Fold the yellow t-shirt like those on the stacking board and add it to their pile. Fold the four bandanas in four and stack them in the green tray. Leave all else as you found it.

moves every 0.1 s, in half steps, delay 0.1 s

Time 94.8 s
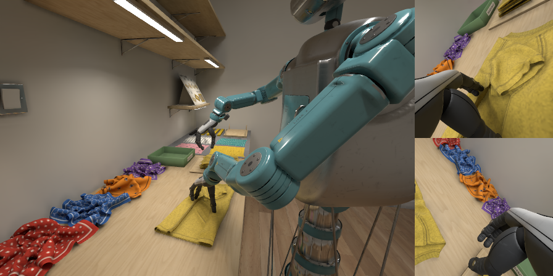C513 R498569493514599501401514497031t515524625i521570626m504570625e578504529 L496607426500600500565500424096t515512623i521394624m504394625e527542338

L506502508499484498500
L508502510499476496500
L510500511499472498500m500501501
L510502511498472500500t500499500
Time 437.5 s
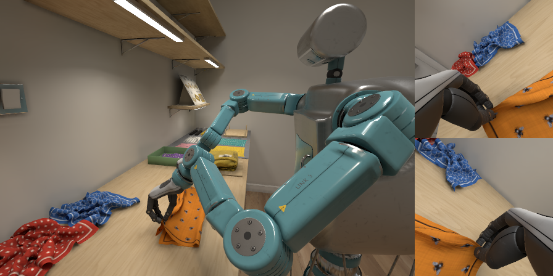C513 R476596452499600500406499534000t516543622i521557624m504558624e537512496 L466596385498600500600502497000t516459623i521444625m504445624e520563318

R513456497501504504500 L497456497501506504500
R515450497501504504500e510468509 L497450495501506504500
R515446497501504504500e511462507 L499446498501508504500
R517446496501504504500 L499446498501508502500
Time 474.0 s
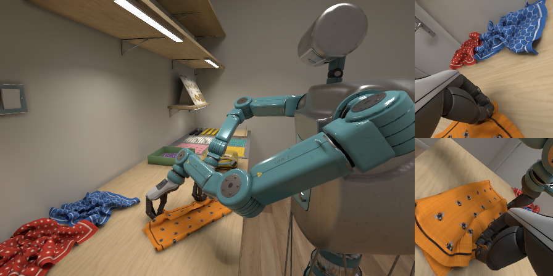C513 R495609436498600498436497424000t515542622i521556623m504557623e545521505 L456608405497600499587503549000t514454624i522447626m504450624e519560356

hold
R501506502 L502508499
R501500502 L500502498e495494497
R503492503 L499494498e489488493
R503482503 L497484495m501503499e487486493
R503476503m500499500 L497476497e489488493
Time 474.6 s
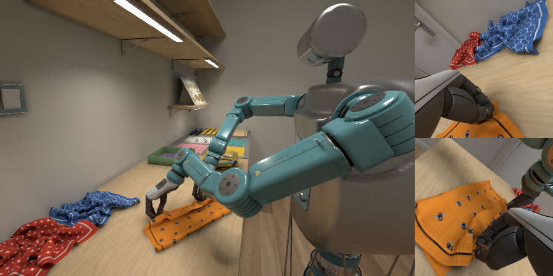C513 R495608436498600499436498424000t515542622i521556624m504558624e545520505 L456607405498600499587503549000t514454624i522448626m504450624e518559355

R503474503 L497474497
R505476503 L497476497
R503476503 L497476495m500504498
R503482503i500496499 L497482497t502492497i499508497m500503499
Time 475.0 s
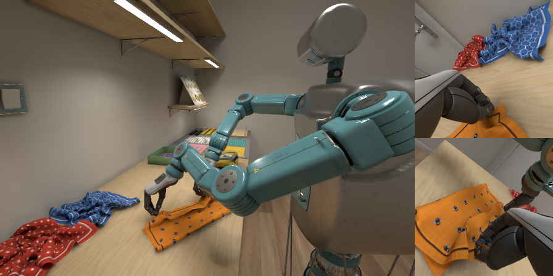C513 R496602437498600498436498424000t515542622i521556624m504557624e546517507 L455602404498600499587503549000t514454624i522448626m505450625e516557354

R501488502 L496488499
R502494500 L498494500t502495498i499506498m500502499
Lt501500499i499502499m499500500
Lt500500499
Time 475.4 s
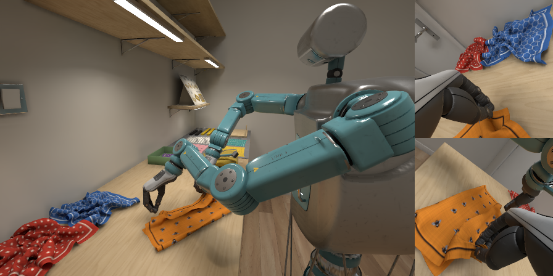C513 R497600437499600499436498424000t515543622i521556624m504557624e547514508 L454600404498600499587502549000t515455624i522447626m504450625e515556354

hold
Li500503499
Lt501500500i501500500m500498500
R498502500 L503502503500498500500t500511501i501490501m500489501
R497502497 L505500505500496500500t500524501i501482502m500482502
R497502497 L508500508500496500500t500526500i500478500m501481500
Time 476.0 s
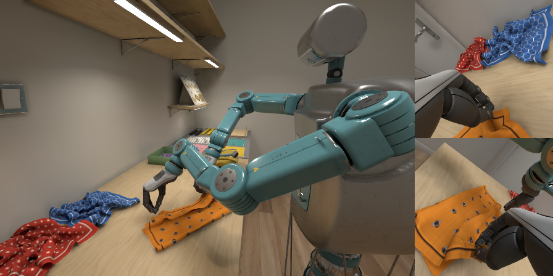C513 R496600437498600499436498424000t515543622i521556624m504557624e547514507 L455600404498600499587502549000t514458624i522445626m503447625e515556354

R497502497 L510500511500494500500i499484499m501487499
R495504495 L511502513500492500500m501489499e499492514
R493504494 L511500513500490500500e498488516
R493504494 L511500513500490500500t501500500m500496500e498488518
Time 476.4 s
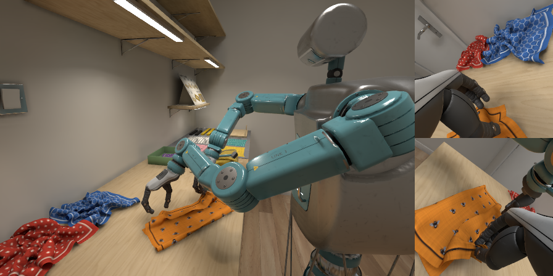C513 R495600437498600499436498424000t515543622i521556624m504557624e546515507 L457600406498600499585503553042t514483624i522424626m504428625e516556356

R495504497 L511502513500488500500e500488518
R497504497 L510502511500486500500i500501500e499488520
L507506506500488500500e500490516
L501512502e500494508
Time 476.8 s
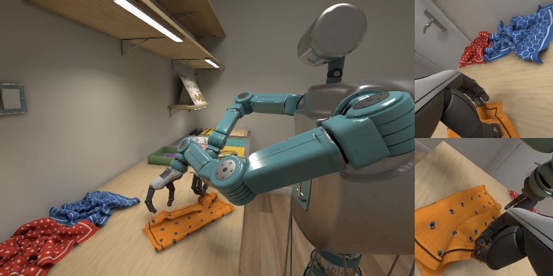C513 R494601436498600499436498424000t515543622i521556624m504557624e545515505 L459600409498600498580503560045t515483624i522423626m504424625e515553360

L500518500e500498502
L500520500e498500500
L500518500e498498500
L500518500e500498500
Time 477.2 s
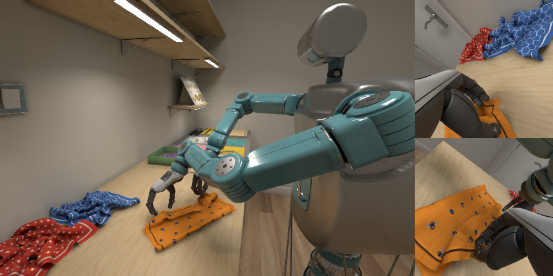C513 R494601436498600499436498424000t515543622i521556624m504557624e545515505 L459603409498600498578503562044t515483624i521424626m504424625e515552361

L500518500e500498502
L500516500e500498502
L500512500e498496500
L500508500e496494499
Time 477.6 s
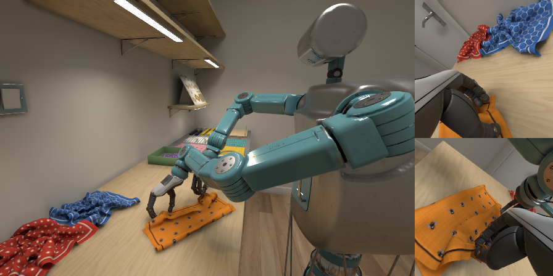C513 R494601436498600499436498424000t515543622i521556624m504557624e545515505 L459607409498600498578503562044t515483624i521424626m504424625e515552361

hold
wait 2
L500502500
L500504500
L500508500
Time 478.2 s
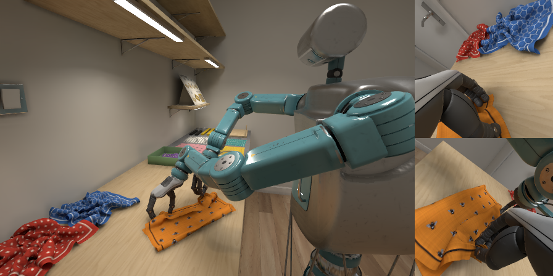C513 R494601436498600499436498424000t515543622i521556624m504557624e545515505 L459608409498600498578503562044t515483624i521424626m504424625e515551361

L500510500t500500501
L500512498
L500510498
Lt501499500i500501500m500502500
Lt501496500i500504500m500501500
R498500500 Lt501498500i500503500m500502500
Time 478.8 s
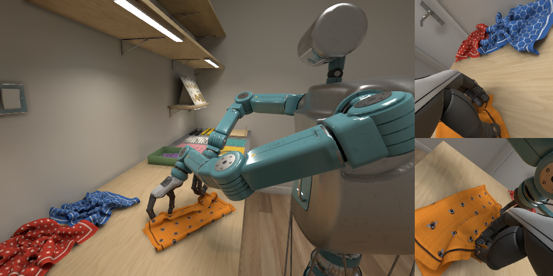C513 R494601436498600499436498424000t515543622i521556624m504557624e545515505 L459608409498600499578502562043t514482624i521424626m504424625e515551361

Lt501496500i500503500
Lt502489498i499506498m500504499
Lt501498500i500502500m500501500
Lt501494499i500505499m500502499
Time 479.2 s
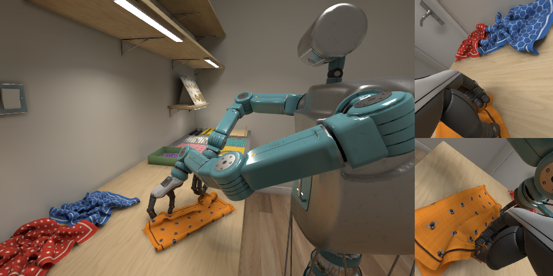C513 R494601436498600499436498424000t515543622i521556624m504557624e545515505 L459608409498600499578502562038t514480624i521429625m504426625e515551361

Lt501502501i500497501m500500501
Lt501501501i500499500m500502500
Lt501499500i500501500m500500501
Lt501492499i500507499m500503499
Lt501487498i500510498m500504499
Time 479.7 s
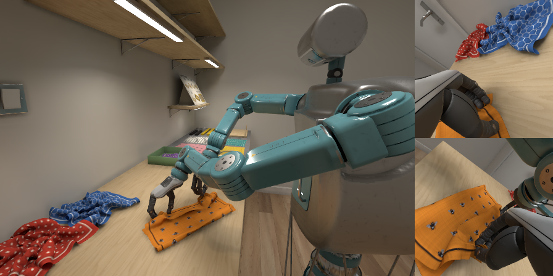C513 R494601435498600499436498424000t515543622i521556624m504557624e545515505 L459608409498600499578502562033t515477624i521431625m504428625e515551361

Lt502485497i500510498m500505499
Lt502485497i499509498m500505499
Lt501491498m500505499
Lt500497500i500503500m500503500
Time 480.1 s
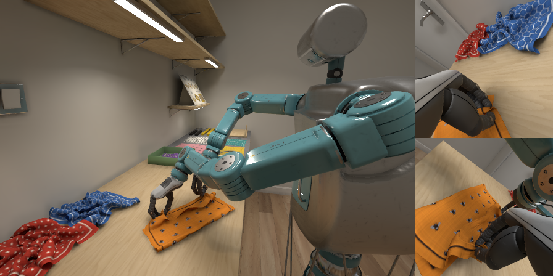C513 R494601435498600499436498424000t515543622i521556624m504557624e545515505 L459609409498600499578502562008t517461621i521443623m504434623e515551361

L502506500t499503501i500500501
L500508500t499505502i500498501m500500501
Lt499506502i500498501m500500501
L502510500t499506502i501497501
Lt499506502
L502510499t499507502i500496501m500499501
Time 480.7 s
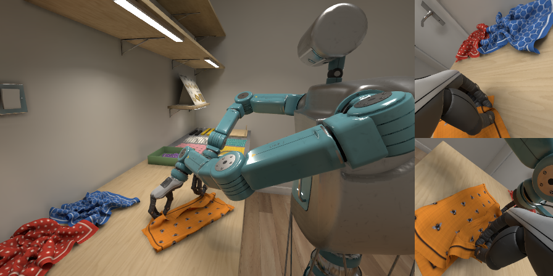C513 R494601435498600499436498424000t515543622i521557624m504557624e545515505 L459609409497600498578503562007t516462622i521443623m504437624e515551362

Lt499508503i500494502m500500502
L502508499t499509503i500493502
Lt499506503i500496502
Lt500501501i500501500
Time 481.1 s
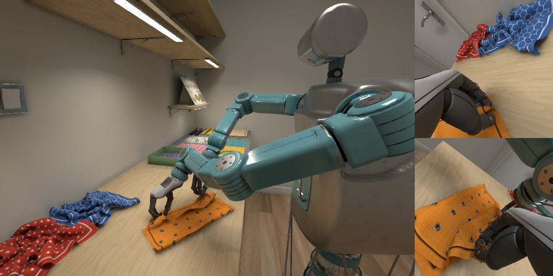C513 R494601435498600499436498424000t515543622i521557624m504557624e545515505 L459608409497600499578503562013t515465623i521438625m504437625e515551361

Lt501494498i500507498m500503499
Lt501490497i500509497m500505498
L500510498t501494498i500505499m500503499
Lt500499500i500501500
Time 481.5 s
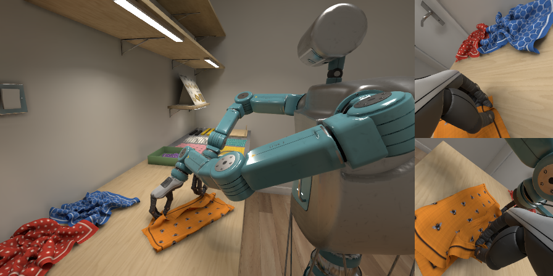C513 R494601436498600499436498424000t515543622i521557624m504557624e545515505 L459609409498600499578503562002t516459622i521444623m504440624e515551361

Lt500502501i500499501m500499501
Lt500503501i500498501
Lt500504501
Li500497501
Lt500504502m500498501
Lt500501501i500499501m500499501
Lt500496499i500502499m500501500
Lt501493497i500505498m500503499
Lt501492498i500505498
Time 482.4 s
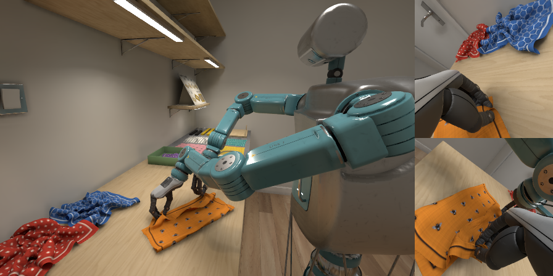C513 R494601435498600499436498424000t515543622i521557624m504557624e545515505 L459608409498600499578503562004t516460623i521444624m504440624e515551361

hold
hold
L500510498
Li499505499m500502500
hold
L500510498
Lt501493497i500506498m500503499
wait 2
L499500498
L499498496
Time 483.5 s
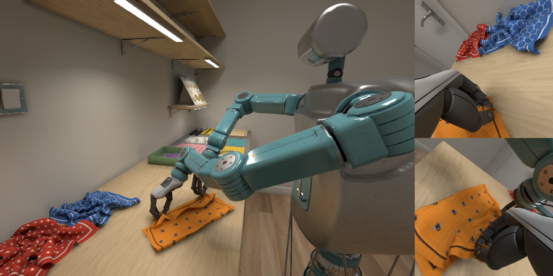C513 R494601435498600499436498424000t515543622i521557624m504557624e545515505 L459608409497600499578503562000t516459622i521445624m504443624e515551361

L495492495e489488493
L494482492e486480490
L490474491e484478488
L490474491e486482489
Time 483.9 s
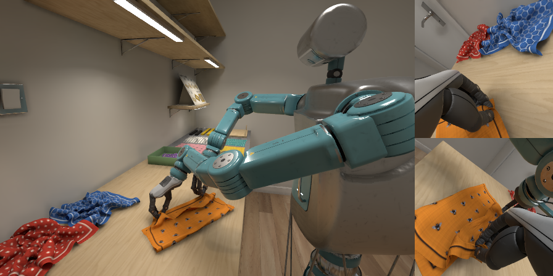C513 R494601436498600499436498424000t515543622i521557624m504557624e545515505 L458607408498600498578503562000t516459622i521445624m504443624e513549360

L490476491e486482490
L490478491e488482491
L492480492
L495486495
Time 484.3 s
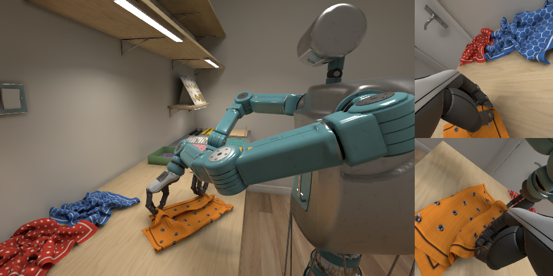C513 R494601435498600498436498424000t515543622i521558625m504557624e545515505 L456601406498600498578503562000t516459622i521446624m504443624e510546358

hold
R502502500 L497498497
hold
hold
hold
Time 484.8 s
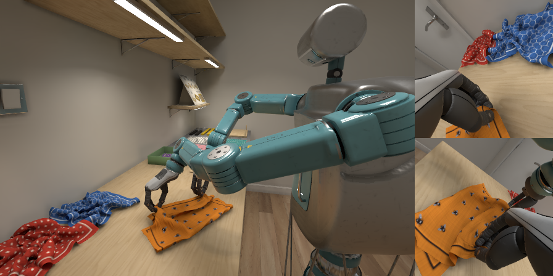C513 R494601435498600498436498424000t515543622i521558625m504557624e545515505 L456600406498600499578502562000t516460622i521446624m504443624e510545357

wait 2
R504494501 L500494498
R504486501500502500500 L505486497
R506474501 L509476496500502500500
R510464500500504500500 L515468495
R514454495 L520458492500504500500
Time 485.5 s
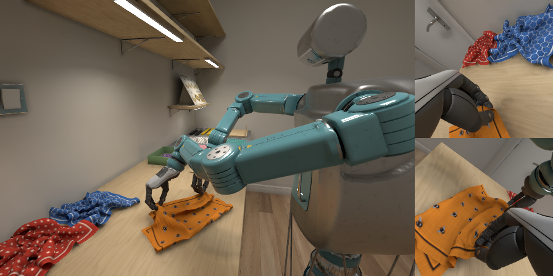C513 R495598435498600498435497424000t515543622i521558625m504557624e546514506 L457597405498600498579502562000t516460622i521446624m504443624e509544356

R516448492500504500500 L523450489
R517446490499504498500t501505499 L524448485498502500500e486482474
R518446486497502497500 L525450481497502497500e484472474
R519450482497500495500i500494498 L524450479t501492498e484464474
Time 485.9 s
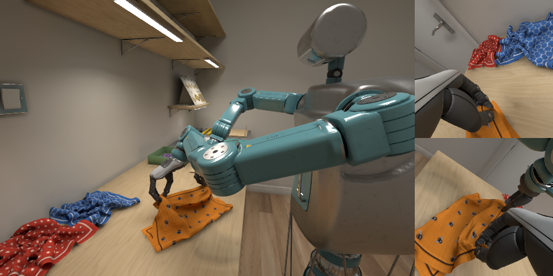C513 R498588434498600498433497426000t515543622i521558625m504557624e549509509 L461587403498600498580503560000t516460622i521446624m504443624e507542350

R520450476497500495500t501505498m500499500 L524450477497500497500e484460474
R523454473497500497500i499493498 L523452473495500495500e484454474
R525458471497500497500 L523456471495500495500t501492497e482444471
R526460467495500497500 L524460469495500495500e484436472
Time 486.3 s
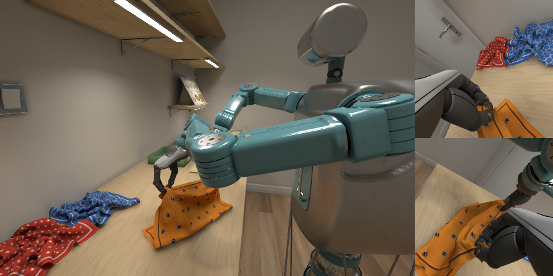C513 R502577429501600495432497426000t516544622i521558625m504557624e550503509 L466577398500600496580502559000t516459623i521446624m504443624e503534344

R530466462495500495500t501506498 L527466463495500495500e487438468
R532476460495500495500 L530472460493500494500e491444467
R534484459493500494500 L535482457493500494500e495450468
R537488457491500494500m500498499 L537488457492498492500e497456469
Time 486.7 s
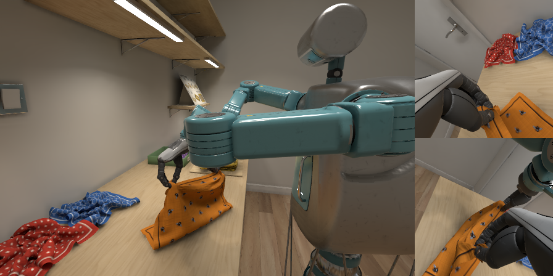C513 R508570422504600492432497427000t515544622i521558625m504557624e549500507 L472570391503600492581502559000t516459623i521445624m504443624e501522338

R537490455492500492500 L537490455492498492500e499462469
R537494455494500492500 L535492455492500492500e501466469
R537494455491500494500 L537494455492500492500e503468470
R539500458491498494500 L537500457492500492500e504470476
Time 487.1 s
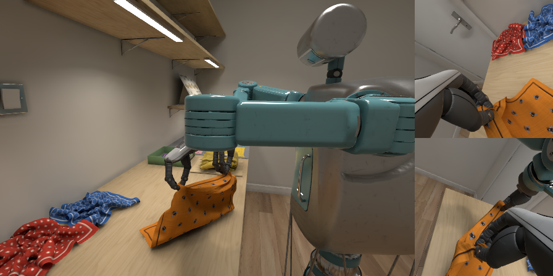C513 R516568412508599487432496427000t515544622i521558625m504556624e546501504 L480568382508599487580502559000t516459623i521445624m504443624e500513331

R536508459492498492500 L534506459492500492500e504474476
R529516466492500492500 L529516466492500492500e503478486
R523522473491500494500 L523522473491500494500e503478497
R516520483493500496500 L514520483e502484500
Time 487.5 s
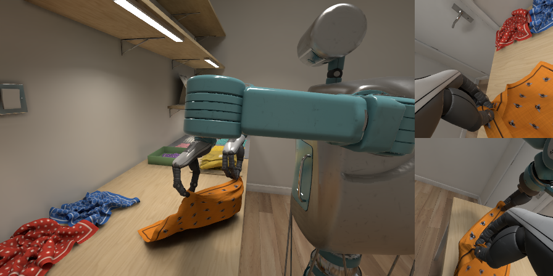C513 R523569404514597481432495427000t515544622i521558625m504556624e542505501 L487569373513597481580501559000t516459623i521445624m504443624e501508326

R511516490497500497500 L511514490497500497500e501490504
R503508495 L503508495
hold
R500500500
